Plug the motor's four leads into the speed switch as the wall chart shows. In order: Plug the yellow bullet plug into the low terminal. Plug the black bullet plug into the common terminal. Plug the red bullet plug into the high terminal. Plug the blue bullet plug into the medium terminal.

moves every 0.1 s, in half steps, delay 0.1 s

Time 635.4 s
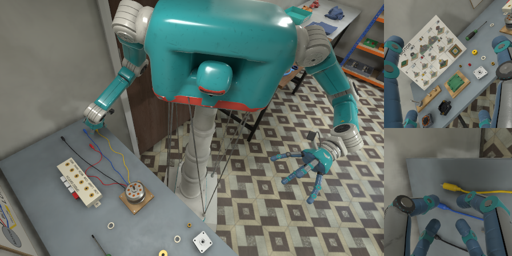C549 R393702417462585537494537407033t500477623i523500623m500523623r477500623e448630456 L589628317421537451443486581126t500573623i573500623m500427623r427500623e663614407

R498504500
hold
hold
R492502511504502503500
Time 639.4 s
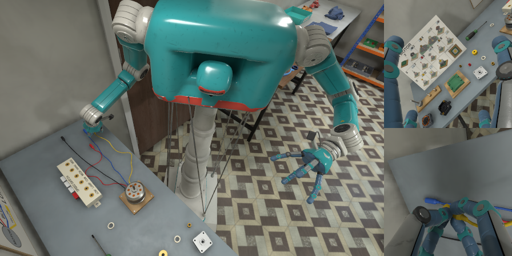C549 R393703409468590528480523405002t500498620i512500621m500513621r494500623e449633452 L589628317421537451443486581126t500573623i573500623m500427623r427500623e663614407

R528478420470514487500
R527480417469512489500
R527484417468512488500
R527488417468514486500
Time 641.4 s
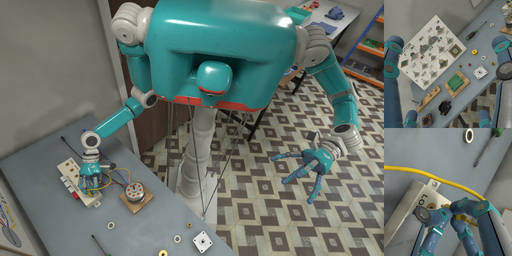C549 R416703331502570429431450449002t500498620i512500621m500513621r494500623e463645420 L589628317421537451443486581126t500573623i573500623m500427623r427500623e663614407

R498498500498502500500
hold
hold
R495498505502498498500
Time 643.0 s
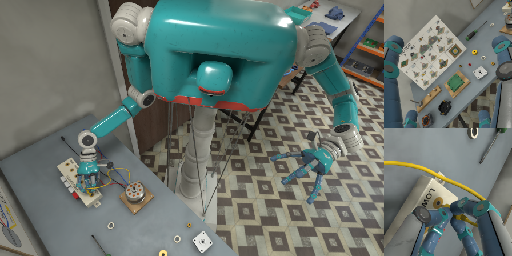C549 R414705333504573432429454446002t500498620i512500621m500513621r494500623e460645420 L589628317421537451443486581126t500573623i573500623m500427623r427500623e663614407

R500506500
R496506497
R498506498
R500506500t500519485i473500479m500472479r531500472
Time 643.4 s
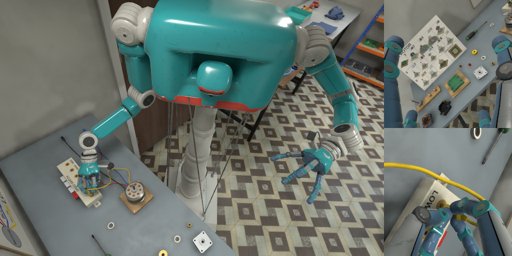C549 R414706333504573432429454446002t500498620i512500621m500514621r494500623e460645420 L589628317421537451443486581126t500573623i573500623m500427623r427500623e663614407

R500508500t500521482i470500475m500469475r534500467
R500510500t500523480i467500471m500466471r536500463
Rt500524478i466500469m500465469r537500460
hold
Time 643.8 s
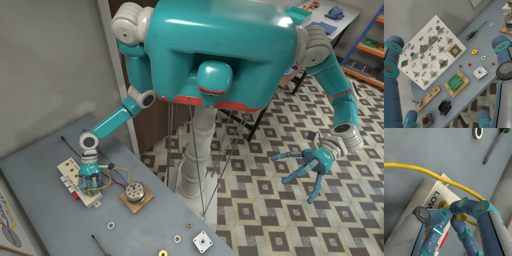C549 R414707333504573432429454447002t500499620i512500621m500514621r494500622e459645419 L589628317421537451443486581126t500573623i573500623m500427623r427500623e663614407

hold
R500512500
R500518500
R500520500
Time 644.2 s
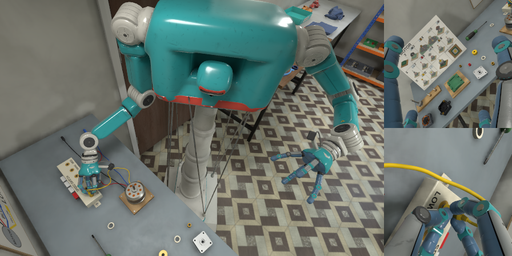C549 R414708333504573431429454447002t500499620i512500621m500514621r494500622e459645419 L589628317421537451443486581126t500573623i573500623m500427623r427500623e663614407

R500522498
hold
R500518498
R500514498
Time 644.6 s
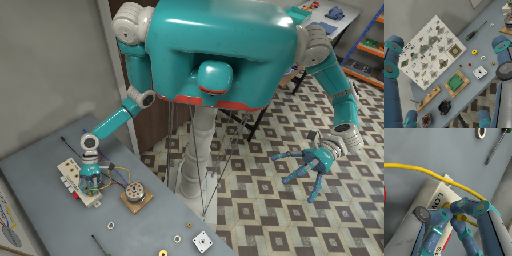C549 R414709333504572431429453447001t500499620i512500621m500514621r494500622e459645419 L589628317421537451443486581126t500573623i573500623m500427623r427500623e663614407

R500510498
R500506498
R500500498
R500498498
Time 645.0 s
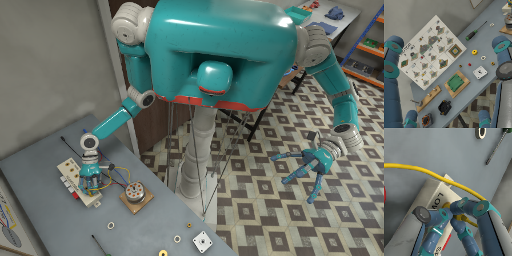C549 R414709333504573432429454447001t500499620i512500621m500514621r494500622e459645419 L589628317421537451443486581126t500573623i573500623m500427623r427500623e663614407

R500496498
R500494498
Rt500520484i471500476m500470476r533500469
Ri471500477m500470477r532500470
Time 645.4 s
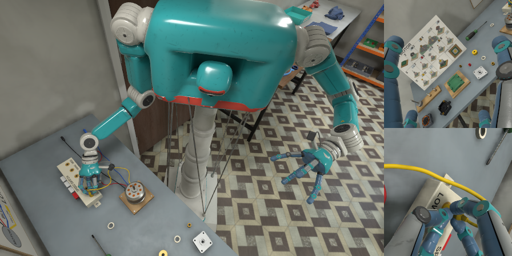C549 R414709333504573432429455446001t500499620i512500621m500514621r494500622e459645419 L589628317421537451443486581126t500573623i573500623m500427623r427500623e663614407

Rt500522482i468500473m500467473r535500466
Rt500522481i468500472m500466472r536500464
R500496498t500513488i475500481m500474481r526500476
R500498498t500494499i494500496m500493496r503500494
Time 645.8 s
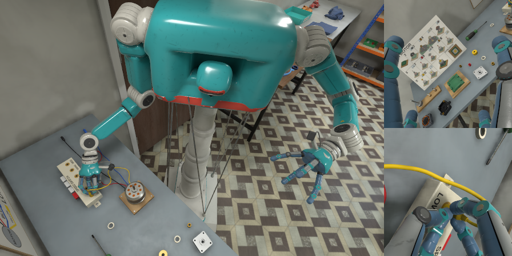C549 R414709333504573432429455446001t500499620i512500621m500514621r494500622e459645419 L589628317421537451443486581126t500573623i573500623m500427623r427500623e663614407

Rt500480503i510500502m500508502r485500501
Rt500479504i512500502m500511502r483500501
R500498500i513500502m500511502r486500502
R500498502t500492502i508500501r490500502
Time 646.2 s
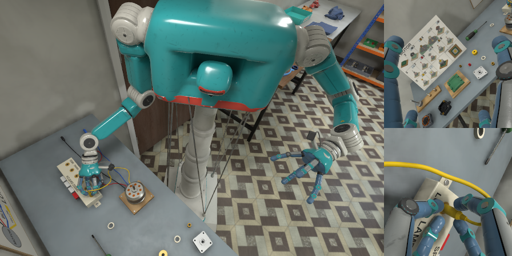C549 R414708333504573432429454447025t500482622i521500622m500521623r483500621e459645419 L589628317421537451443486581126t500573623i573500623m500427623r427500623e663614407

R499498504t500493502i503500501m500502501r491500503
R499496506m500499500r492500502
R500492510t500494501r492500502
R499488516
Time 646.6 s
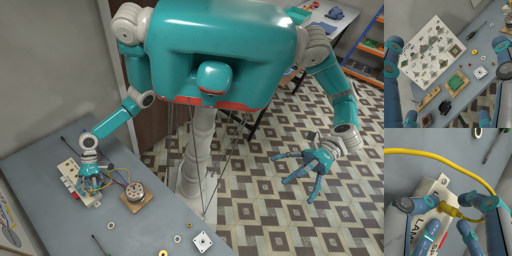C549 R414707333504573432429454446035t500476623i525500624m500525623r477500623e459645419 L589628317421537451443486581126t500573623i573500623m500427623r427500623e663614407

R492480523t500500501i499500500
R484472532502500500500t500503500r501500500
R474468544508496503500r503500500e494494525
R467470551513492506500r504500499
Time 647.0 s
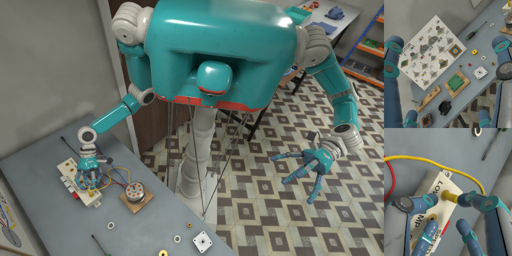C549 R411702340504575434430455445035t500476624i524500624m500524623r474500624e459644425 L589628317421537451443486581126t500573623i573500623m500427623r427500623e663614407

R461474552521486510500
R456478553526484513500
R457480551528482515500
R455484551528482515500
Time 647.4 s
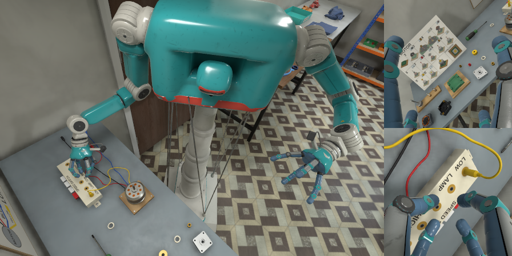C549 R402698352503586449441460430035t500476624i524500624m500524623r476500623e451642431 L589628317421537451443486581126t500573623i573500623m500427623r427500623e663614407

R455488551528482513500
R453490551528482513500
R451492550528482513500
R453492549530482513500
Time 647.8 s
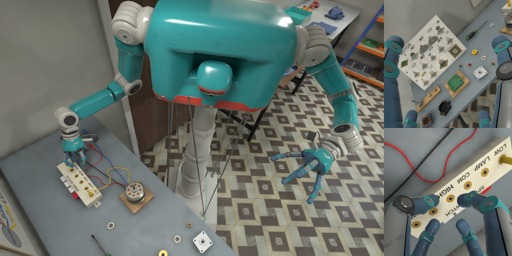C549 R393696362500594466453470417035t500476624i524500624m500524623r476500623e443640434 L589628317421537451443486581126t500573623i573500623m500427623r427500623e663614407

R453494549530482515500
R451496548528484515500
R451498548528484513500
R451500550528482513500e465484502
